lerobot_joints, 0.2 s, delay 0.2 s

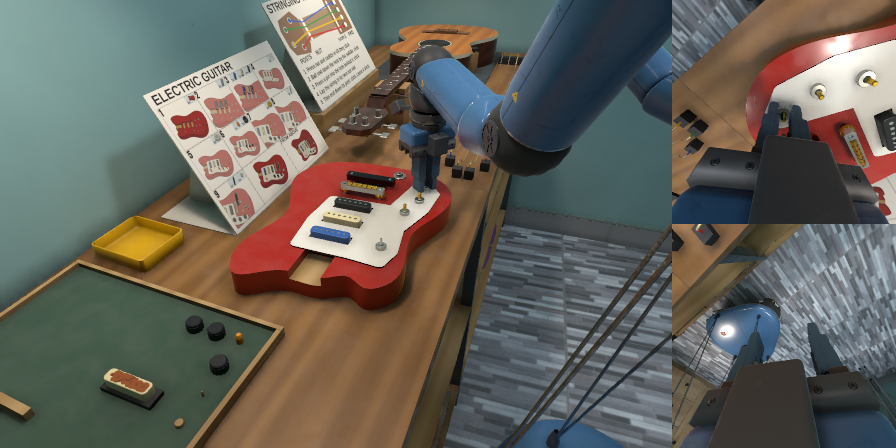R joints 32 -4 116 0 -112 -29, 355 -386 114, 1 0 -100, -5 -100 0, 60. L joints -34 24 71 0 -95 -167, 493 -67 65, 0 0 -100, 36 93 0, 17. Torso joints 771. Base. Camera 8 630 529, 61 -57 -55, -70 -71 -4
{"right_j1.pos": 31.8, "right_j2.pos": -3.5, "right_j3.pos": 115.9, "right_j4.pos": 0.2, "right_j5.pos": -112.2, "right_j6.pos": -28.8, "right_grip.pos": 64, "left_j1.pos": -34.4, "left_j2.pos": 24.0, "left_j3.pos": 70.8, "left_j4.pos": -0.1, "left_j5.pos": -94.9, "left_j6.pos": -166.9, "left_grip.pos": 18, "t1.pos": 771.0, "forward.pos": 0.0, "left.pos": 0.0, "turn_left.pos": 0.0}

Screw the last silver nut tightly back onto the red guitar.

{"right_j1.pos": 31.8, "right_j2.pos": -3.5, "right_j3.pos": 115.9, "right_j4.pos": 0.2, "right_j5.pos": -112.2, "right_j6.pos": -28.8, "right_grip.pos": 64, "left_j1.pos": -34.4, "left_j2.pos": 24.0, "left_j3.pos": 70.8, "left_j4.pos": -0.1, "left_j5.pos": -94.9, "left_j6.pos": -167.5, "left_grip.pos": 34, "t1.pos": 770.9, "forward.pos": 0.0, "left.pos": -0.1, "turn_left.pos": 0.0}
